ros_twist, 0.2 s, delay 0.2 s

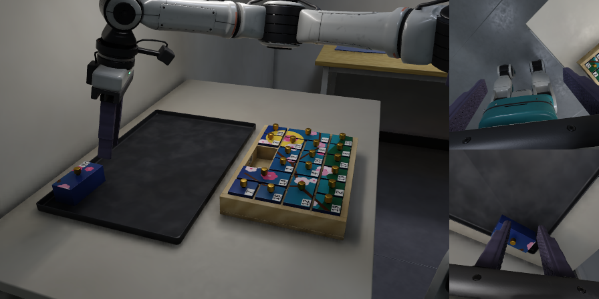R 492 -639 120, 18 -12 -98, 55 83 0, 44. L 301 -53 362, 0 0 -100, 0 -100 0, 128. Base. Camera 698 57 484, -50 -72 -48, -82 57 -1

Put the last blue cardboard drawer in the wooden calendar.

right_twist: {linear: {x: 0.066, y: -0.073, z: -0.063}, angular: {x: -0.09, y: -0.12, z: 0.00}}
right_gripper: {position: 0.044}
left_twist: {linear: {x: 0.000, y: 0.000, z: 0.000}, angular: {x: 0.00, y: 0.00, z: 0.00}}
left_gripper: {position: 0.128}
cmd_vel: {linear: {x: 0.000, y: 0.000}, angular: {z: 0.00}}
